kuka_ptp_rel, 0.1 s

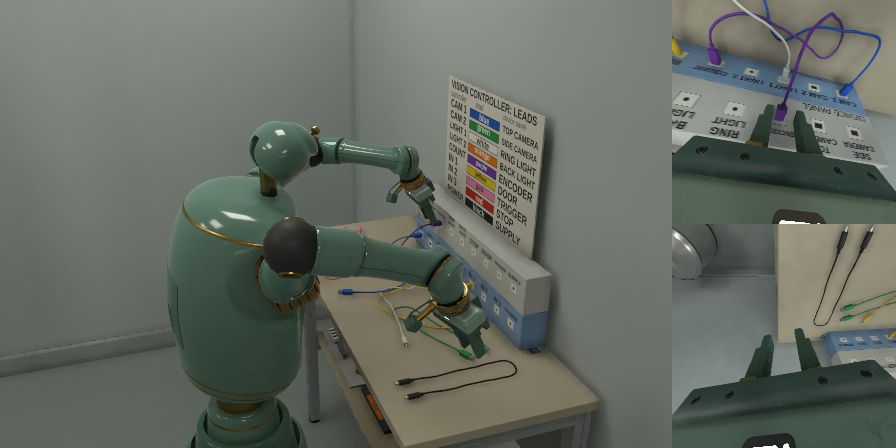R joints 32 132 -29 127 135 -47 10, 409 -429 1017, 41 10 -91, -24 97 0, 31. L joints 113 48 -97 96 104 -89 76, 629 270 973, 42 2 -91, -2 100 1, 29. Torso joints 238. Base. Camera -135 -1414 1766, 25 88 -40, 96 -28 -3

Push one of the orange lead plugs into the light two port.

L: PTP_REL {A1 1.40, A2 3.45, A3 -0.98, A4 5.78, A5 -0.25, A6 -2.00, A7 5.98}
